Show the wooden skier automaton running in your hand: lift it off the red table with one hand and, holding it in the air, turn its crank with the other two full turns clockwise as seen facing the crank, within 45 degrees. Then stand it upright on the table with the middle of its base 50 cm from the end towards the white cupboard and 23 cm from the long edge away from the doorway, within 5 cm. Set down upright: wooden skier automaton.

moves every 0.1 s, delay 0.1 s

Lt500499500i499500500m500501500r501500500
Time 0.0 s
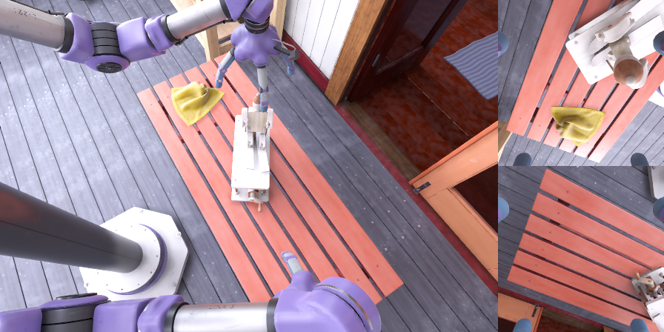C566 R527665241500600500478500598195t500390679i609500679m500609679r391500679 L505669396500600500522500402195t500610679i610500679m500390679r390500679

R503503499499499498500 L502498498500499500500t500488500i488500500m500512500r512500500
R508509497497497494500 L504495496499497499500i488500500m500512500r512500500
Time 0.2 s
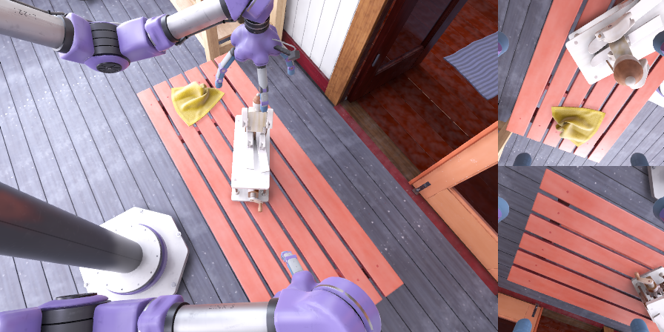C566 R527665241500600500478500598195t500390679i609500679m500609679r391500679 L505669396500600500522500402195t500610679i610500679m500390679r390500679

R514517495495495489500 L507491491498494499500t500490500i489500500m500511500r511500500
R520523494493493483500 L510488487497491498500t500494500i489500500m500511500r511500500
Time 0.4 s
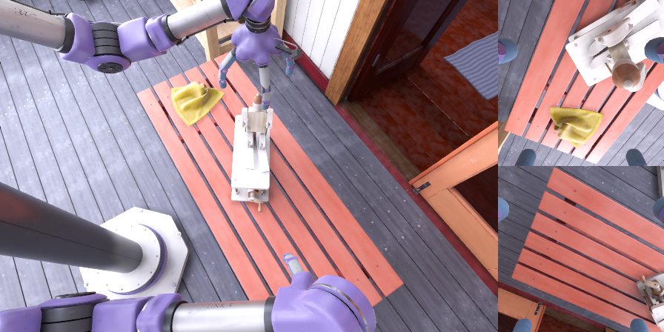C566 R530668240506600497476504597195t500390679i609500679m500609679r391500679 L507667395501600499525499403177t500599679i598500679m500402679r402500679

R524527493492491480500 L511488484496489498500t500495500i489500500m500511500r511500500
R524529492492491479500 L508492484496488498500t500495500i489500500m500511500r511500500
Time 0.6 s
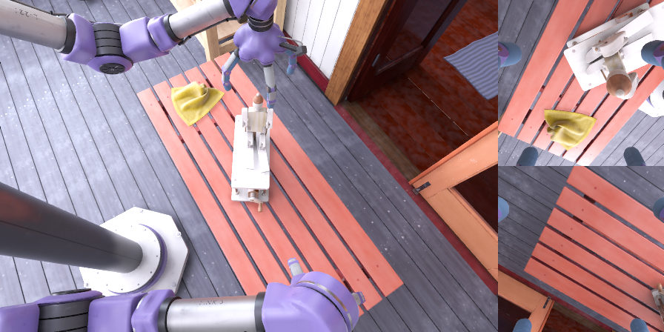C566 R535673238518598492471513595195t500390679i609500679m500609679r391500679 L509664392502600497532496405168t500595679i593500679m500407679r407500679

R524529492492491478500 L505495484496487499500t500494500i489500500m500511500r511500500
R522530493492491477500 L500495485496487499500t500492500i489500500m500511500r511500500
